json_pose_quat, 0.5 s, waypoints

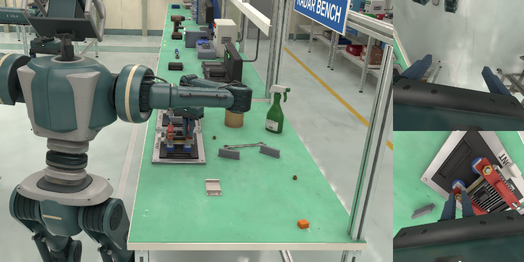R 385 -300 946, 0 0 -100, 31 95 0, 13. L 328 257 1162, 0 0 -100, 0 100 0, 110. Base. Camera -1142 -662 1619, 90 19 -39, 22 -97 3
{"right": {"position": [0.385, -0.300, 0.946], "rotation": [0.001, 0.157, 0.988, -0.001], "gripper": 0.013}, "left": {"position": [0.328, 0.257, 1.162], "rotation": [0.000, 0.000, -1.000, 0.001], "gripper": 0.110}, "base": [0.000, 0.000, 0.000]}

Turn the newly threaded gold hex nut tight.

{"right": {"position": [0.384, -0.302, 0.945], "rotation": [0.005, 0.676, 0.737, 0.000], "gripper": 0.000}, "left": {"position": [0.328, 0.256, 1.162]}}
